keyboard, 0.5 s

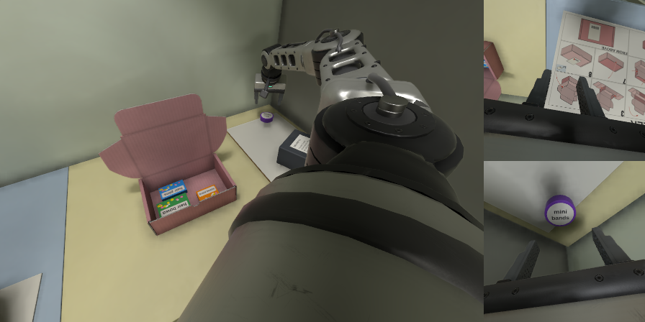R 107 406 746, 4 93 38, -99 0 11, 81. L -399 242 -38, -15 94 31, -91 0 -43, 40. Base. Head -60 45. Camera 504, 0 71 70, 100 0 0

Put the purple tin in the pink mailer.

R> d1 f25 w1
